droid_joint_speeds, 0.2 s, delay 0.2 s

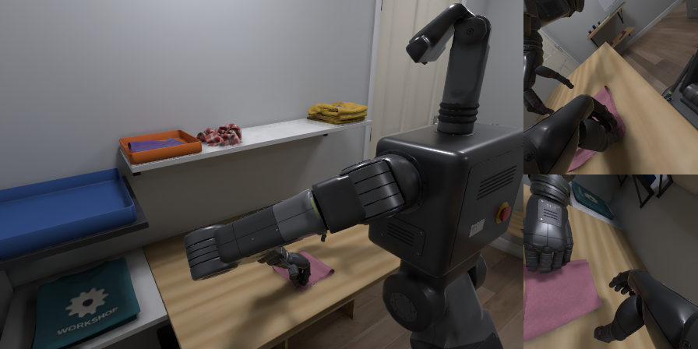R joints 43 30 -69 101 37 -52 20, 433 -9 869, 5 6 -100, 67 74 7, 78, tips 15 0 124, 21 93 126, 4 93 125, -13 94 122, -27 92 108. L joints 54 52 -98 101 98 -27 -59, 321 130 798, 2 -9 -100, -4 99 -10, 7, tips 15 -37 125, 21 -59 126, 4 -58 126, -13 -57 122, -28 -60 109. Torso joints 390. Base. Camera -306 628 1493, 81 -47 -35, -52 -85 -5

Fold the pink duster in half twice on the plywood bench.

[0.00, 0.00, 0.00, 0.00, 0.00, 0.00, 0.00, 0.19, 0.000, 0.000, 0.000, 0.000, 0.000, 0.000, 0.000, 0.000, 0.000, 0.000, 0.000, 0.000, 0.000, 0.000, 0.000, -0.01, 0.02, 0.02, -0.01, 0.04, -0.02, -0.06, 1.00, 0.000, -0.005, 0.003, 0.000, 0.015, -0.001, 0.000, 0.005, 0.000, 0.000, 0.016, -0.002, 0.000, 0.015, 0.000, 0.000, 0.000, 0.000, 0.00]
